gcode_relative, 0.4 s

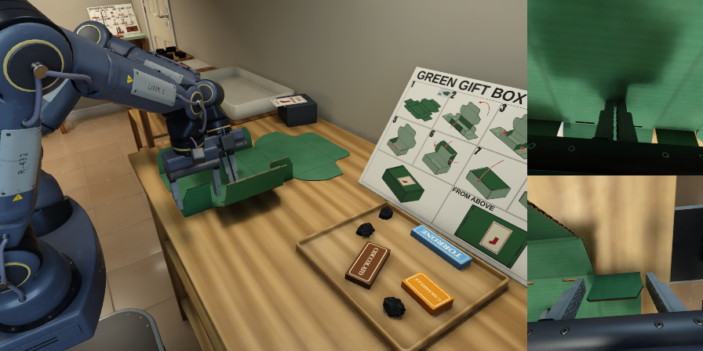R 413 -121 46, 0 0 -100, -100 0 0, 80. L 528 -52 18, 0 -43 -90, 100 0 0, 4. Base. Camera 251 -764 478, 39 76 -52, 87 -49 -6

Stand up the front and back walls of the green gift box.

T1 G91 G1 X28.3 Y-0.6 Z30.1
T2 G91 G1 X0.0 Y0.0 Z-0.7 A0.2 B-0.3 C0.0 S6.8
